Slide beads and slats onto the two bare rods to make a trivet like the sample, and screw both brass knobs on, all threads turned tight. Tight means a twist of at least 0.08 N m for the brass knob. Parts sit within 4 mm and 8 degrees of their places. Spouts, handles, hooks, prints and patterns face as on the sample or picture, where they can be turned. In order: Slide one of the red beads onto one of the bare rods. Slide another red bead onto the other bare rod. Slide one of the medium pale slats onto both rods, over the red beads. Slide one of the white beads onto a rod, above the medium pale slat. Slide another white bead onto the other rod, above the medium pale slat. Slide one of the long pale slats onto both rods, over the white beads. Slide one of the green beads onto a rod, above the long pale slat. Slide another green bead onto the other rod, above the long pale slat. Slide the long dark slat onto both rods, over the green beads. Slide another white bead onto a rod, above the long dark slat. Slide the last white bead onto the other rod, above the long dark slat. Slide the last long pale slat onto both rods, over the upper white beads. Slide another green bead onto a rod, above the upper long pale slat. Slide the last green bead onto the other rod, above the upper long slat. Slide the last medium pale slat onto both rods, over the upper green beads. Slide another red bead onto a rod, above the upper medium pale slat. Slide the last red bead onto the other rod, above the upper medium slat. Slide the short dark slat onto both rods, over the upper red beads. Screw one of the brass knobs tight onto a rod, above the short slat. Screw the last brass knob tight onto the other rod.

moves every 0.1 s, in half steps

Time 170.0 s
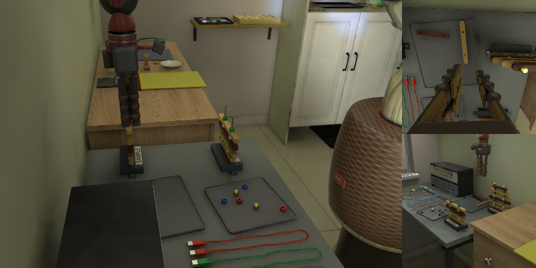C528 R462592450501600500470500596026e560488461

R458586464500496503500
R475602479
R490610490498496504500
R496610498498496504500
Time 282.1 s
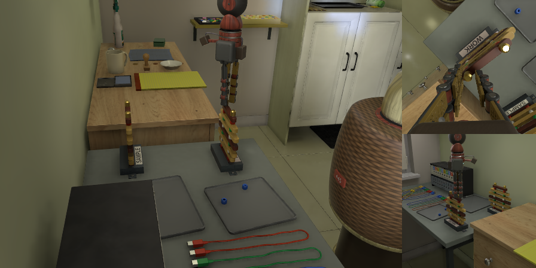C528 R525600505500600500457500410023e599460485

hold
hold
hold
hold
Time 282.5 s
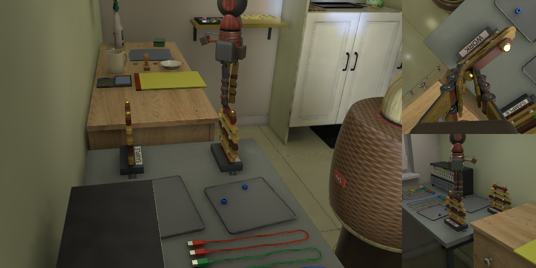C528 R525600505500600500457500410015e599460485

hold
hold
hold
hold
hold
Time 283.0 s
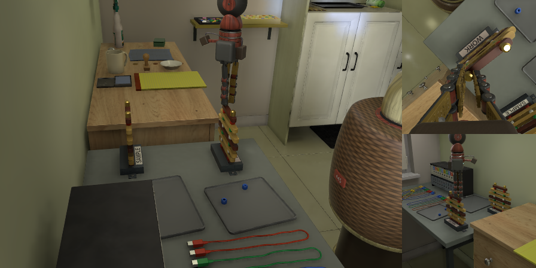C528 R525600505500600500457500410014e599460485

R503496500500528500500
R503498500500558500500
R502496499501586502500
R502496499500604500500
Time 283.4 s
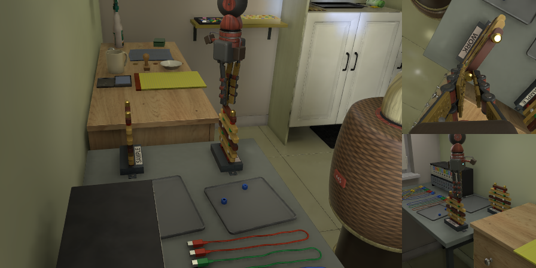C528 R525600506500600500433500426014e599460485

R502496499500612500500
R502496499500614500500
R503496497500614500500
R503496497500614500500
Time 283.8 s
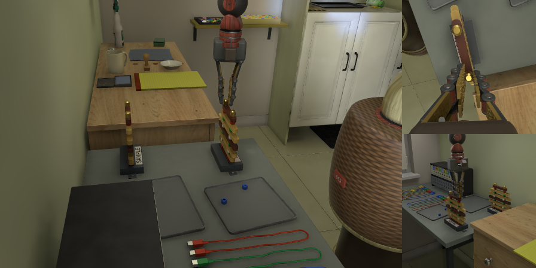C528 R525600506499600500400499508014e600460485

R504496499500614500500
R503498500499614498500
R502498499499612498500
R502496499500612497500
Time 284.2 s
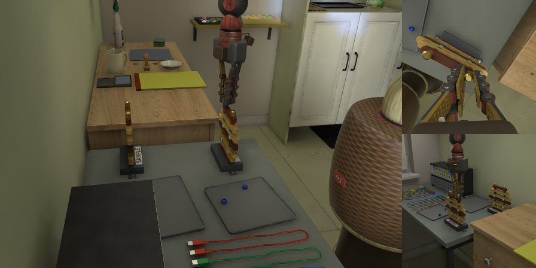C528 R525600506499600500439500579014e599460485

R503496497502614499500
R503496497500614500500
R503496497500614500500
R503496497500614500500
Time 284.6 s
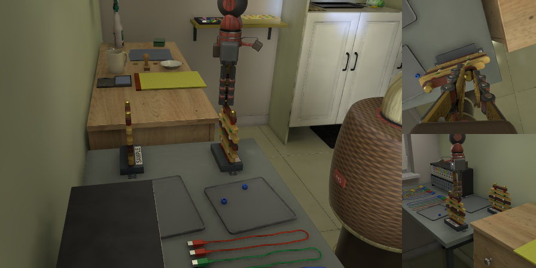C528 R525600506500600500518500598014e599460485

R502498499500614500500
R502498499500614500500
R502498499500614500500
R503496497500614500500
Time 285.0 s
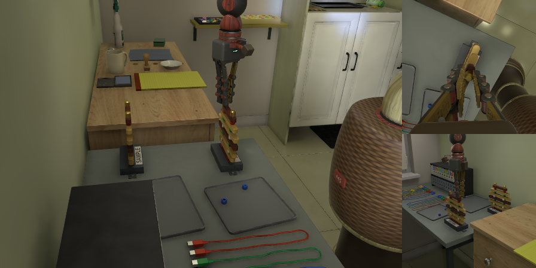C528 R525600506500600500579500561014e599460485

R503496497500614500500
R504496499501614502500
R503498500501614502500
R502496499500614500500
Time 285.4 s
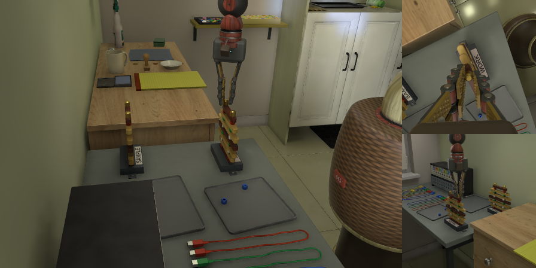C528 R525600506499600500596501472013e600460485

R502496499500614500500
R502496499500614500500
R503496497500614500500
R504496499500610500500
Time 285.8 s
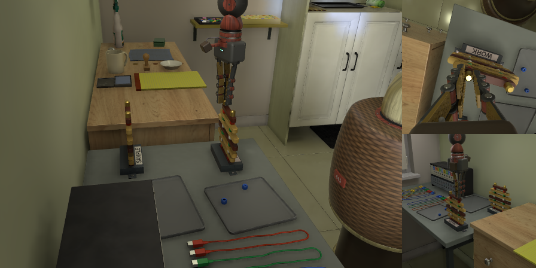C528 R525600506499600500544500410013e599460485

R504496499500594500500
R502496499500574500510
R502496499502542499509
R502496499499516498500
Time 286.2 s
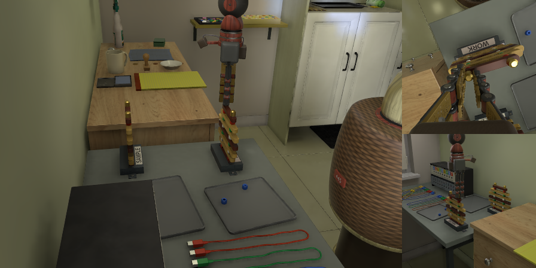C528 R525600506499600500493500400013e600460485

hold
R503496500500500500500
hold
hold
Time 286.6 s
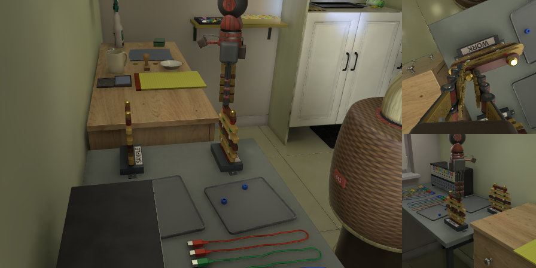C528 R525600506499600500490500401014e599460485

hold
hold
hold
R502498499500494500500
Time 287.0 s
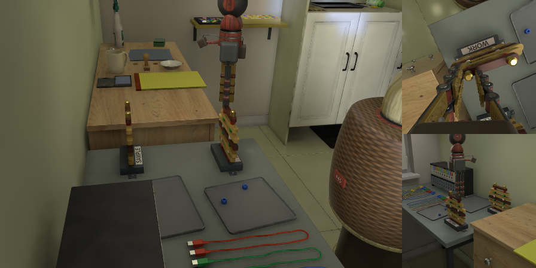C528 R525600506500600500490500401023e599460485

R502496499500472500500
R503496497500444500500
R503496497500416500500
R502498499500398500500
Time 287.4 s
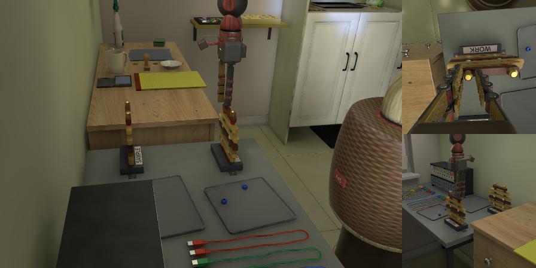C528 R525600505500600500528500404023e599460485

R502498499500388500500
R503496500498386501500
R503496500498386501500
R503496500500386500500
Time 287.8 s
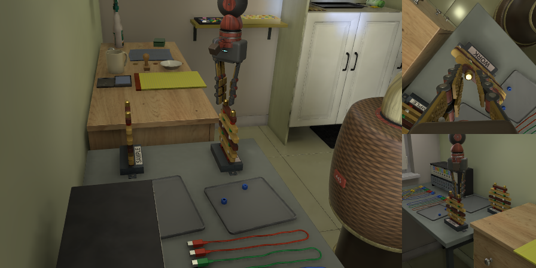C528 R525600506500600500584500446023e599460485

R502498499500386500500
R502496499500386500500
R502496499500386500500
R504496499500386500500
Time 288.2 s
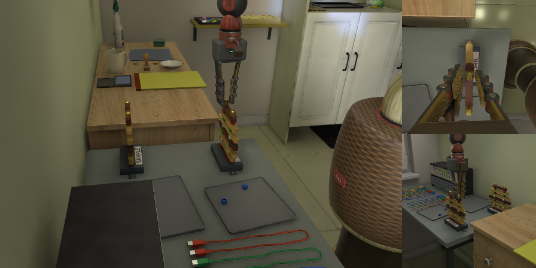C528 R525600505500600500593500536023e599460485

R504498499498388501500
R502498499498388501500
R502496499500386500500
R502496499500386500500
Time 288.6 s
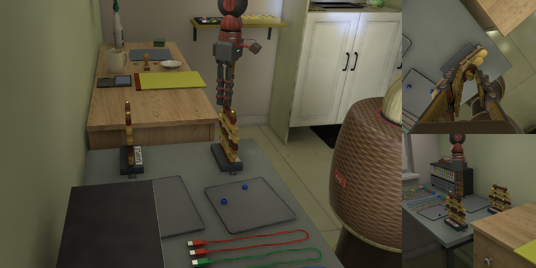C528 R525600505500600500536500593023e599460485

R502496499500386500500
R503498500500386500500
R503496500500386500500
R503496500500386500500
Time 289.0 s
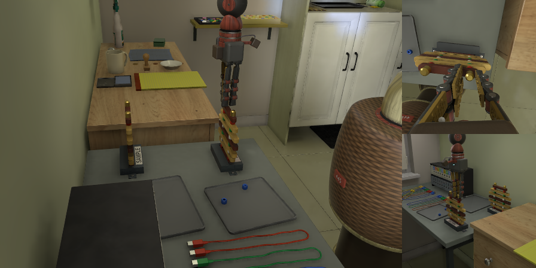C528 R525600506500600500455500589023e599460485

R502496499498386501500
R502498499498386501500
R502498499501386502500
R502496499501386502500
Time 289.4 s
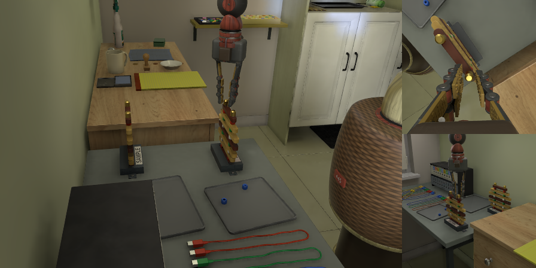C528 R525600506500600500403500526023e599460485

R503496497500386500500
R503496500500388500500
R503498500500388500500
R502496499498390501500
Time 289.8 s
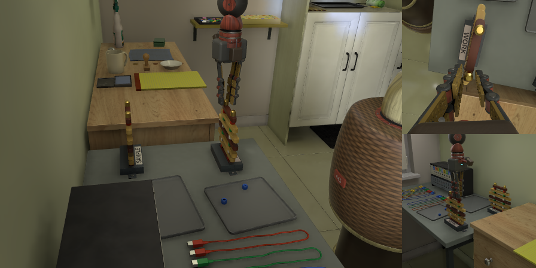C528 R525600506500600500416500446023e599460485

R503496497498404501500
R503496500500426500500
R503498500500458500500
R502498499500484500500
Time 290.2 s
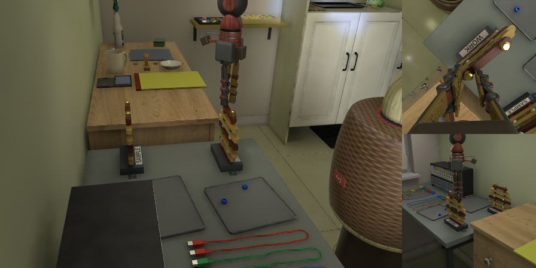C528 R525600506500600500456500410023e599460485

hold
R502496499500500500478
hold
hold
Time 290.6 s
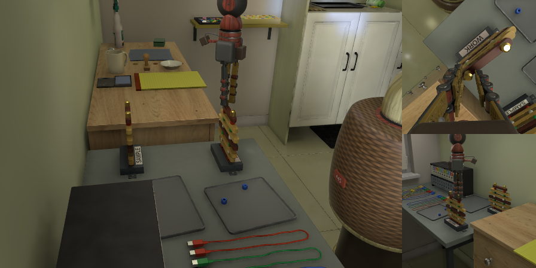C528 R525600506500600500457500410021e599460485

hold
hold
hold
hold
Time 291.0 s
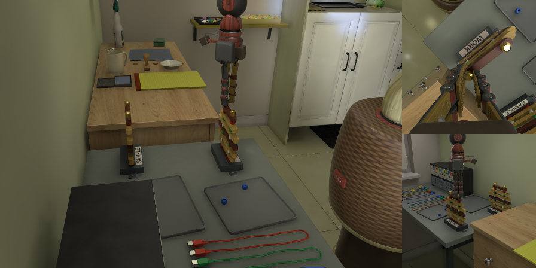C528 R525600506500600499457499410014e599460485

hold
hold
hold
R504496499500528500500
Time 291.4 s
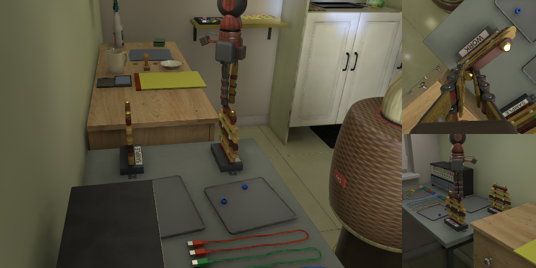C528 R525600506500600499457499410014e599460485

R504496499500560500500
R503496497502586499500
R502496499502602499500
R502496499502612499500
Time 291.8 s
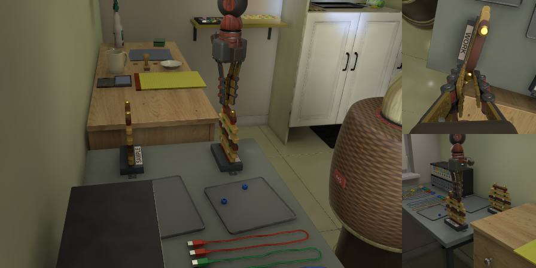C528 R525600505499600500410499457014e599460485

R503498500500614500500
R504496499500614500500
R504496499502614499500
R503496497500614497500
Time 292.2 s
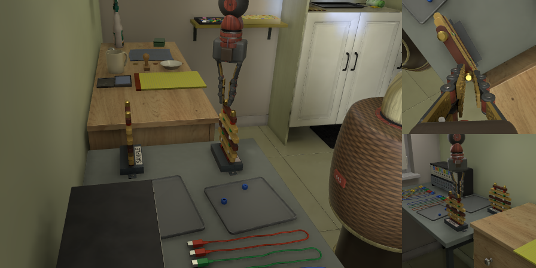C528 R525600506499600500404499529014e600460485

R503496497499614498500
R503496497499614498500
R503498497499614498500
R503498497499614498500
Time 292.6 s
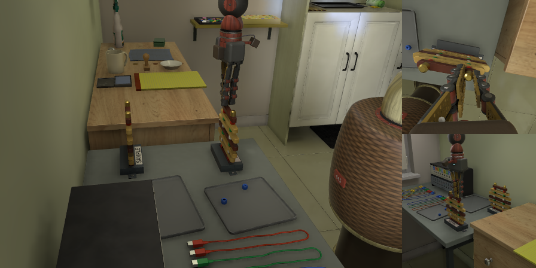C528 R525600506499600500466499594014e600460485

R503498497499614498500
R503496497499614498500
R503496497499614498500
R502498499498614501500
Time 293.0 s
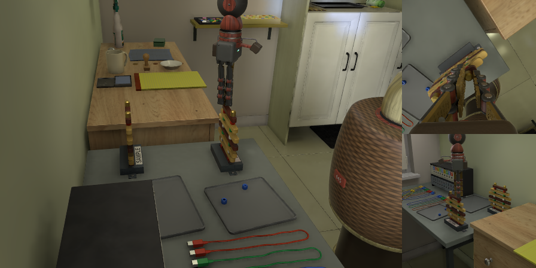C528 R525600506500600500547500588014e599460485

R502498499498614501500
R503496497500614500500
R503496497500614500500
R502496499500614500500
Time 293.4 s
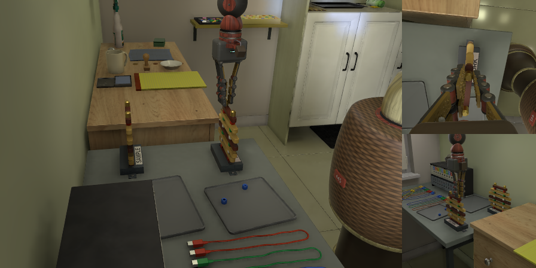C528 R525600506500600500597500524014e599460485

R502498499500614500500
R502496499500614500500
R503496497500614500500
R503496497501614502500
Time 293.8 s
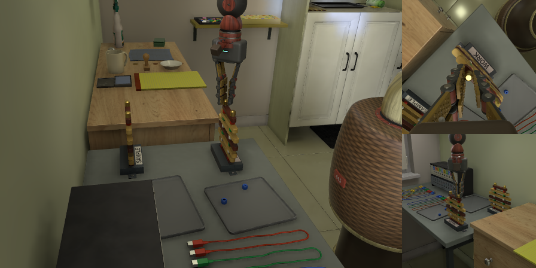C528 R525600506500600500588500453014e599460485

R502496499501614502500
R502496499500614500500
R502496499500610500500
R502496499500594500500
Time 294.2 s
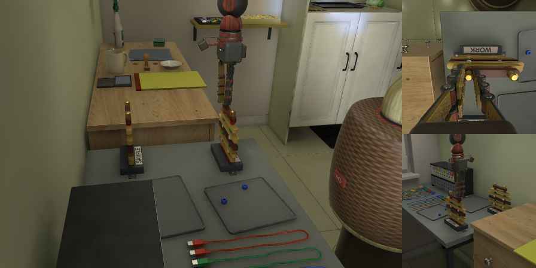C528 R525600505500600500516500401014e599460485

R503496500500574500510
R504496499500542500509
hold
R502496499500502500500
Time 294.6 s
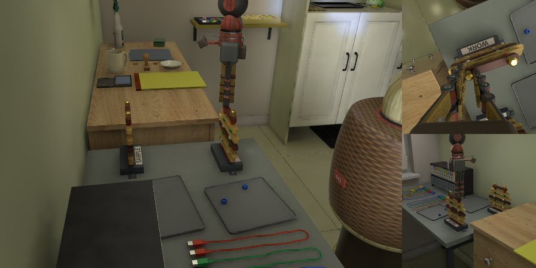C528 R525600506499600500490500400014e599460485

hold
hold
R503498497500496500500
R503496497500476500500
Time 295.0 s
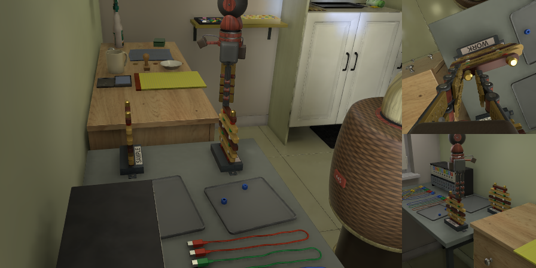C528 R525600505500600499493499400023e599460485

R503496500500452500500
R503496500500426500500
R503498500500410500500
R502498499500404500500
